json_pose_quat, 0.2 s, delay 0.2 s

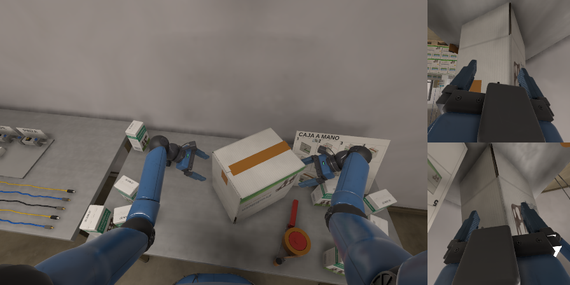R 536 -376 213, 7 69 -72, -99 14 4, 94. L 559 44 230, -1 -72 -69, 99 -12 11, 94. Base. Head 0 52. Camera 106 1 975, 62 0 -78, 0 -100 0
{"right": {"position": [0.536, -0.376, 0.213], "rotation": [0.270, -0.601, 0.706, 0.261], "gripper": 0.094}, "left": {"position": [0.559, 0.044, 0.230], "rotation": [0.296, 0.703, 0.592, -0.260], "gripper": 0.094}, "base": [0.000, 0.000, 0.000], "head": [0.001, 0.900]}

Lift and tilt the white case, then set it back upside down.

{"right": {"position": [0.547, -0.348, 0.191], "rotation": [0.283, -0.633, 0.668, 0.269]}, "left": {"position": [0.565, -0.002, 0.192], "rotation": [0.270, 0.667, 0.635, -0.281]}}
